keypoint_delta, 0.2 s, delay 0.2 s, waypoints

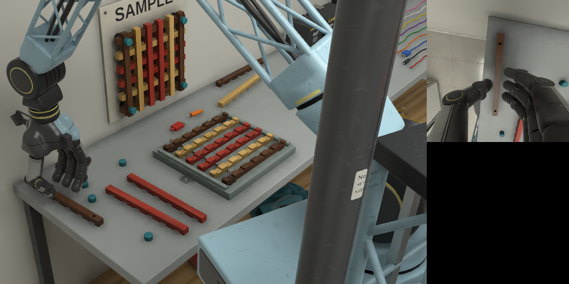R -320 784 988, 2 100 3, 58 -3 81, 21, tips 0 -23 176, 30 20 178, 0 21 178, -30 20 178. Camera 1676, 1 56 83, 100 -2 0

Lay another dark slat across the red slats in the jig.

R510524494503500504497500497t500500500i500500500m500499500r500500500
